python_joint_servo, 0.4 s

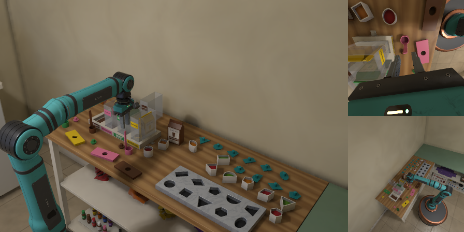R joints -26 -11 104 0 87 -96, 493 210 172, 0 0 -100, -85 -53 0, 30. Base. Camera -104 -1220 1103, 45 74 -50, 86 -51 2
arm.servo_j([-0.452, -0.197, 1.823, 0.000, 1.513, -1.676])
arm.gripper.move(0.030)
base.move(0.000, 0.000, 0.000)

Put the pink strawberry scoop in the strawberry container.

arm.servo_j([-0.456, -0.193, 1.868, 0.000, 1.465, -1.611])
